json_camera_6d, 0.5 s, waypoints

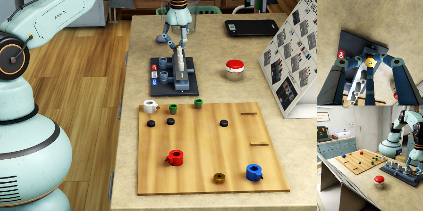R 73 -221 1904, 2 86 50, 99 5 -12, 24, tips 0 -19 146, 19 7 146, -18 10 146. Base. Camera 1697, -2 -87 -50
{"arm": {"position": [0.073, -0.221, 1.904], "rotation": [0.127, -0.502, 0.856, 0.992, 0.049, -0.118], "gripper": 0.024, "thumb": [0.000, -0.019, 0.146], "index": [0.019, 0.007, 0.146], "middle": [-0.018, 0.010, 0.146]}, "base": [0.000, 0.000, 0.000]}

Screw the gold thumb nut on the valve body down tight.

{"arm": {"position": [0.075, -0.222, 1.902], "rotation": [-0.306, -0.474, 0.825, 0.952, -0.175, 0.253], "gripper": 0.033, "thumb": [0.000, -0.025, 0.147], "index": [0.022, 0.009, 0.146], "middle": [-0.021, 0.012, 0.146]}, "base": [0.000, 0.000, 0.001]}
